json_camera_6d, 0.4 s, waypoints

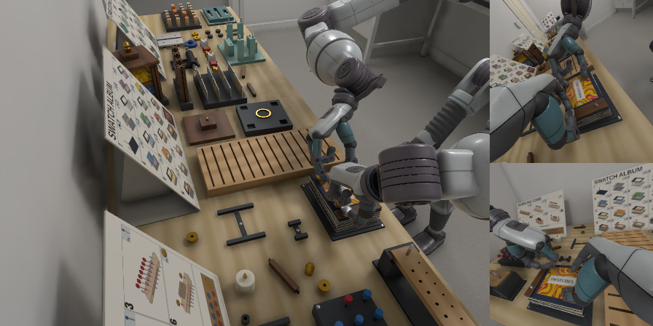R 221 22 832, 20 98 -2, -96 19 -21, 25, tips 24 26 153, 22 90 154, 9 54 91. L 217 107 754, -1 74 67, 42 61 -67, 8, tips 25 -37 133, 27 -75 135, 9 -56 79. Base. Camera 650, -1 -74 -67
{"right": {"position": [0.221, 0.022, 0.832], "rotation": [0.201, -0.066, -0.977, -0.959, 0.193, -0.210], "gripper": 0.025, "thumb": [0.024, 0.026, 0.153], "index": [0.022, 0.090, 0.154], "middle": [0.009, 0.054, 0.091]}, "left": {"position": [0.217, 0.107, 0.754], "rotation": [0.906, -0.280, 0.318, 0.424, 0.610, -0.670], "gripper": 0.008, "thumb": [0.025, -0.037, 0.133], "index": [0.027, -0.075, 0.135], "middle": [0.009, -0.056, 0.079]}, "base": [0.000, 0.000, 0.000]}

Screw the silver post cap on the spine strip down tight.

{"right": {"position": [0.219, 0.024, 0.835], "rotation": [0.202, -0.058, -0.978, -0.958, 0.194, -0.210], "gripper": 0.025, "thumb": [0.022, 0.026, 0.153], "index": [0.022, 0.090, 0.154], "middle": [0.009, 0.054, 0.090]}, "left": {"position": [0.215, 0.106, 0.757], "rotation": [0.985, 0.116, -0.130, -0.174, 0.661, -0.730], "gripper": 0.000, "thumb": [0.025, -0.050, 0.128], "index": [0.029, -0.062, 0.129], "middle": [0.009, -0.056, 0.079]}, "base": [0.000, 0.000, 0.000]}
